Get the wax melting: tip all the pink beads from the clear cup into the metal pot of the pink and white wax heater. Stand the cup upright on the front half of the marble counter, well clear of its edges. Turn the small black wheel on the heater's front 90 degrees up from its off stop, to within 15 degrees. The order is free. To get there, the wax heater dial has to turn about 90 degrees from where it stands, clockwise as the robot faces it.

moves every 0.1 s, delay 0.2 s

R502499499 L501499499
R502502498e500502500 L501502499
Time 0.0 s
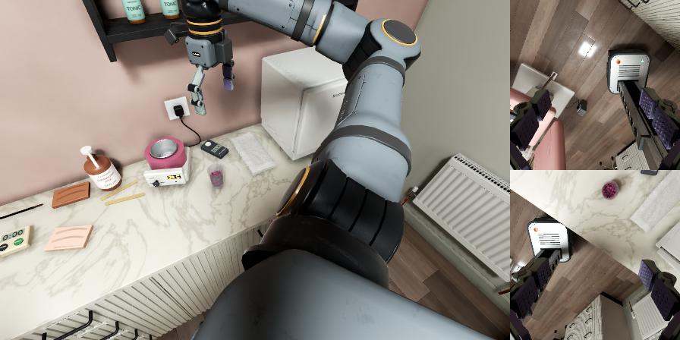C547 R478575371500600500547500588106e552540346 L383580196500600500547500588106e439500141

R502509498e500509500 L501509499e499509501
R501518498e500520501 L501518498e499518500
R501525499e497537504 L501525498e498524499
R502527499e496544505 L501527499e497525500
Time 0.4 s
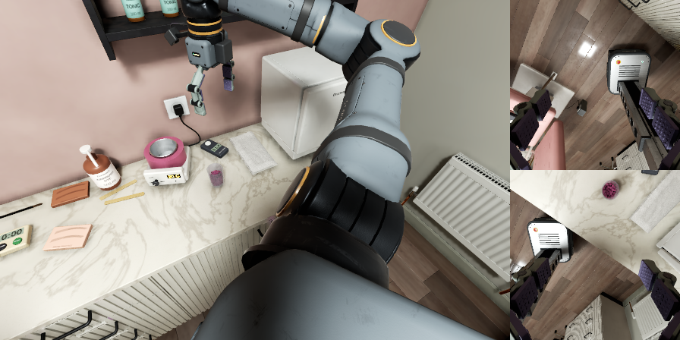C547 R478575371500600500547500588106e552540346 L383580196500600500547500588106e439499142

R502526499e497538503 L501526499e498525501
R502525499e499530501 L501525499e499524501
R502522498e501518499 L501521498e500522502
R502515498e505497494 L501515498e503518503
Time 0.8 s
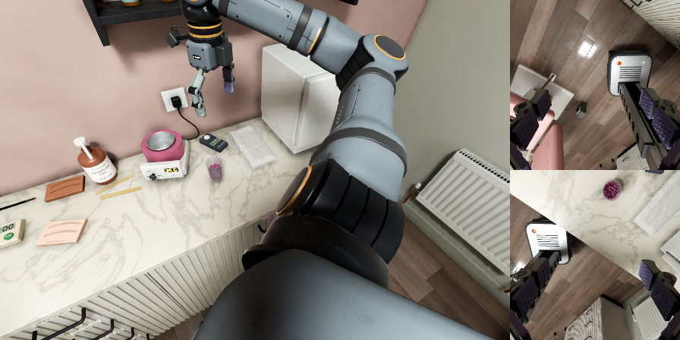C548 R478577371500600500547500588106e551545348 L383582196500600500547500588106e439499141

Re505489493
hold
hold
hold
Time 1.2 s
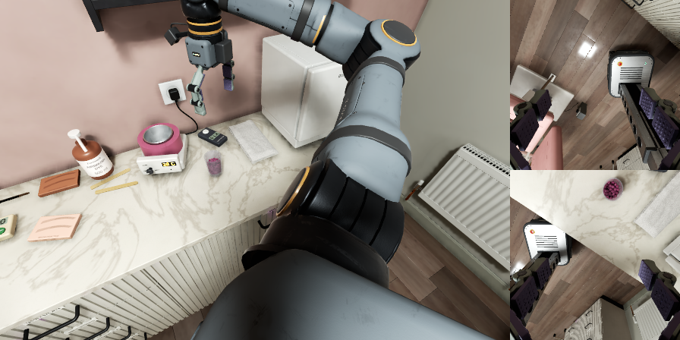C548 R478575371500600500547500588106e552540346 L383580196500600500547500588106e439500141

R501500499
hold
R502500499
R501504501501501500500
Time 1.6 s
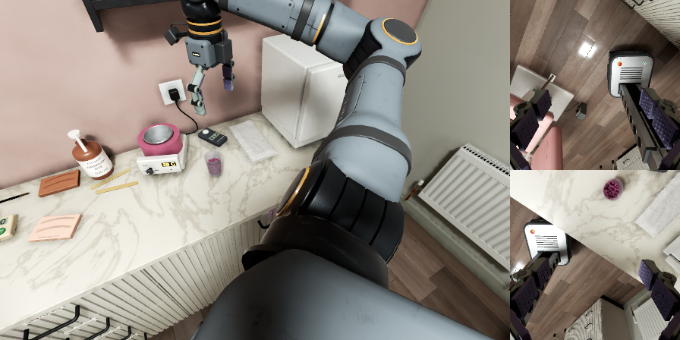C548 R478575371500600500547500588106e552540346 L383580196500600500547500588106e439500141

R499511505504504499500
R498522510506507498500
R496531514509510498500
R494540517512512498500
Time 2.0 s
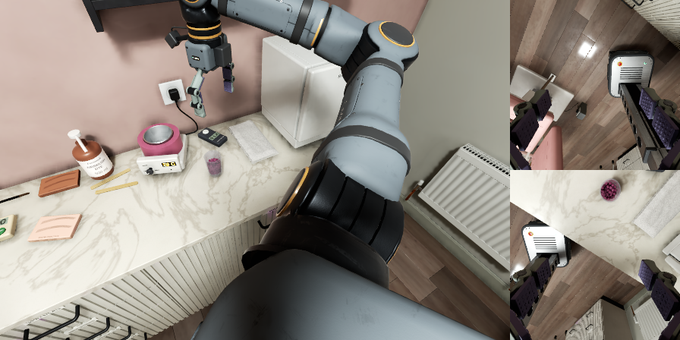C547 R477578372501600503549497587106e552541347 L383580196500600500547500588106e439500142

R493547520515514499500e495524504
R493553520518515500500e496530503 L501499499
R493556520520515503500e496536502 Le500498502
R492557517521515505500e498539499 Le499498503
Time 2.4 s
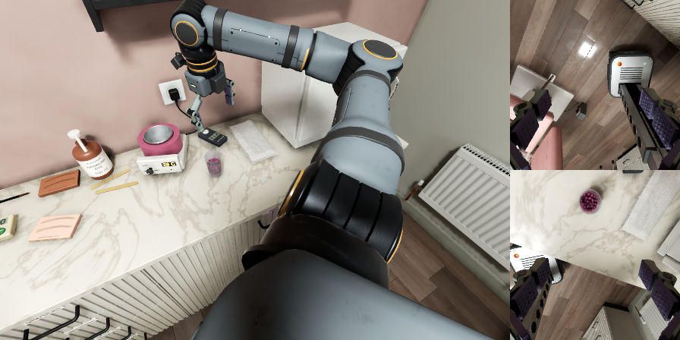C548 R475591378505599515560485578106e550548348 L383580196500600500547500588106e439500141

R492557514522515509500
R493554509522514512500
R493549504522512514500
R494543498520510516500
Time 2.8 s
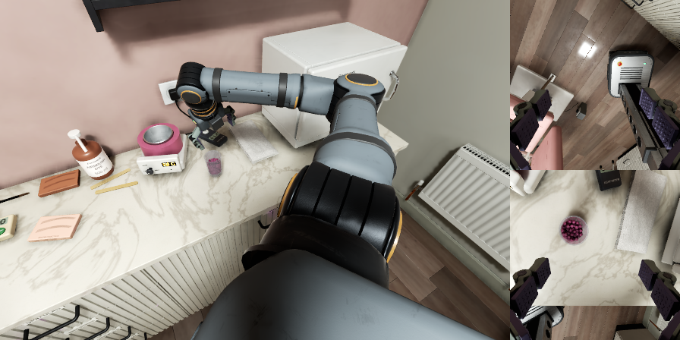C548 R472616386505591542577470556106e549562348 L383580196500600500547500588106e439500142

R495537493518509518500
R497530489517507519500
R497523486515505520500
R498516485513504519500
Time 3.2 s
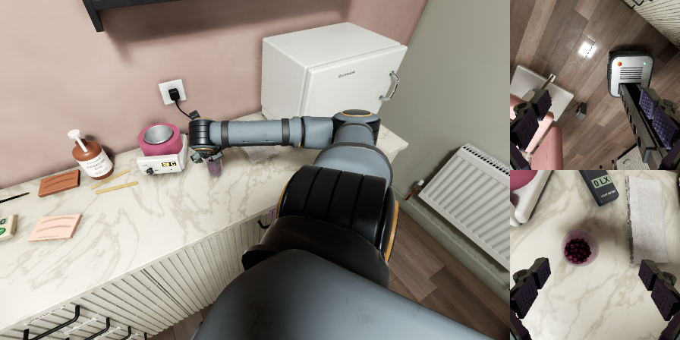C548 R470632386495578563589475537106e552578343 L383580196500600500547500588106e439500142

R500511485510503517500
R501507486508502514500
R501504487506501512500
R501502490504501509500
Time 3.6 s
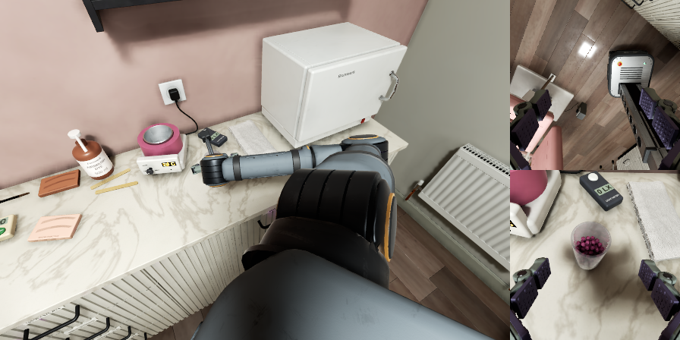C547 R469638381482564575595492530106e558587335 L383580196500600500547500588106e439500142

R502501494503501505500
R501500497
R501499499
hold
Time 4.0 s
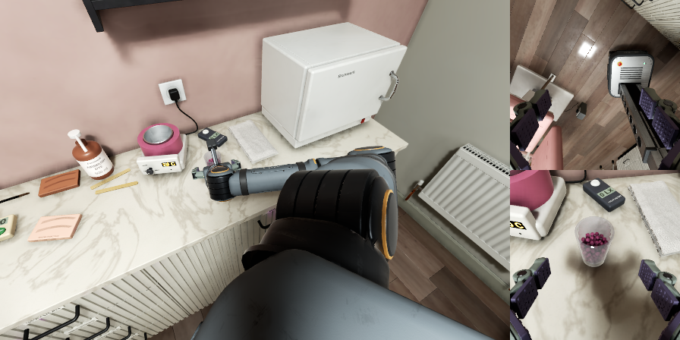C547 R469639378477557579596500528106e561591330 L383580196500600500547500588106e439500142

hold
hold
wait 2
R502498499
hold
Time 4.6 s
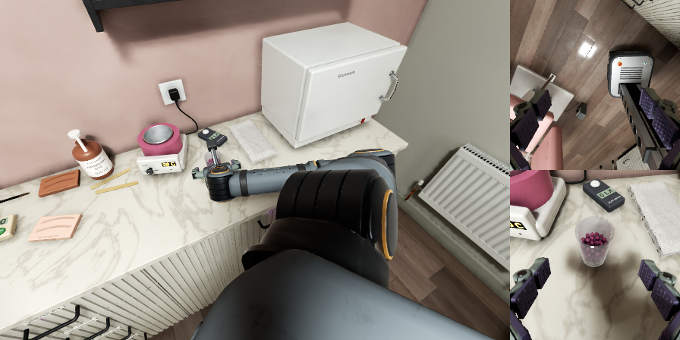C547 R469639378477557579596500528106e562592329 L383580196500600500547500588106e439500142

hold
hold
R500502503
R498506508
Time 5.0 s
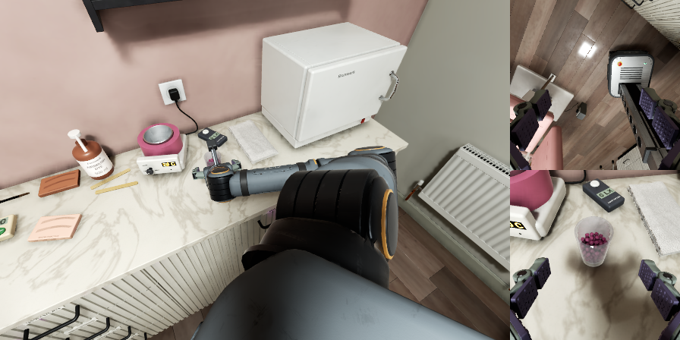C547 R469639377477557579596500528106e562591330 L383580196500600500547500588106e439500142

R495513516
R492518523500499501482
R491520526
R492519525500499501474
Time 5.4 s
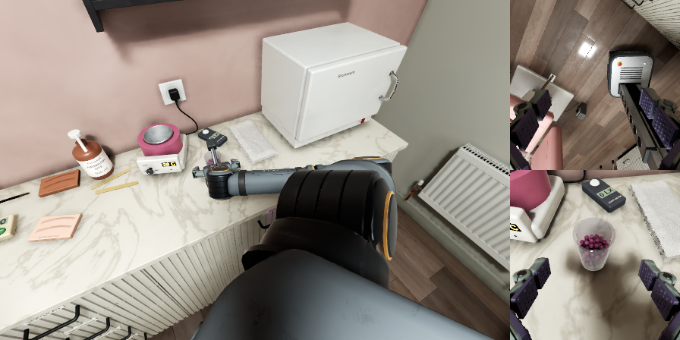C547 R468642382478557579596500528106e560595327 L383580196500600500547500588106e439500142

R495515519
R497510514
R498505508500500500500
R499502505
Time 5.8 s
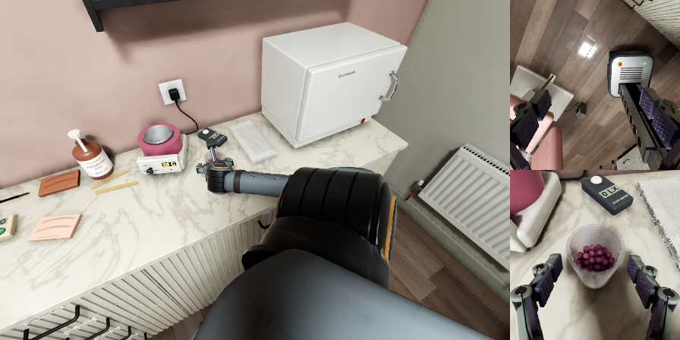C547 R465649390477557578596500529083e556603323 L383580196500600500547500588106e439500142

hold
hold
hold
R501499499500500500472
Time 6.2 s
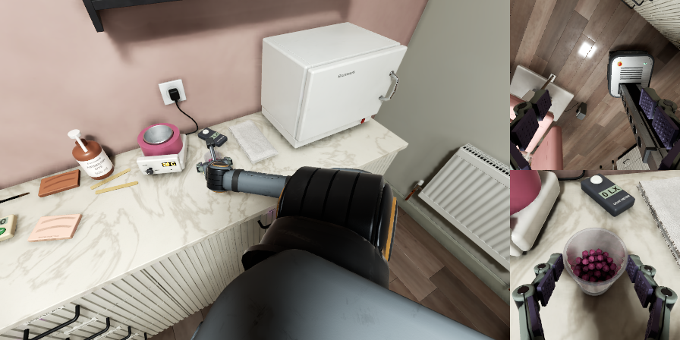C547 R464651392477558578596500528080e554605322 L383580196500600500547500588106e439500142

hold
hold
hold
hold
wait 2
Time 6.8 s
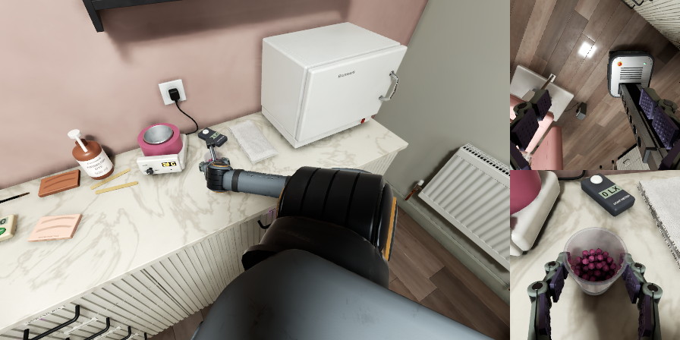C547 R464651392477558578596500528056e554605322 L383580196500600500547500588106e439500142

hold
R501499500500500501496
hold
hold
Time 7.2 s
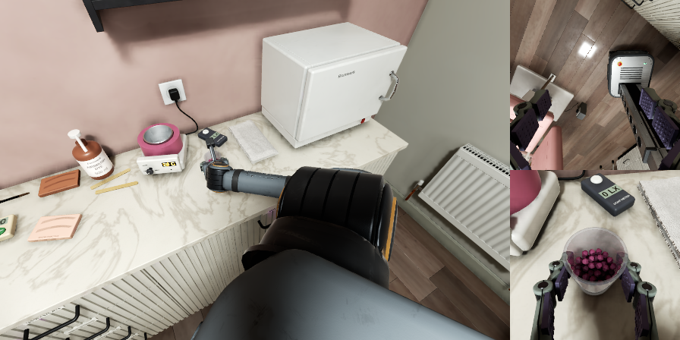C547 R464650392477558578596500528055e554605322 L383580196500600500547500588106e439500142

hold
R501497499
R500492500
R498482500
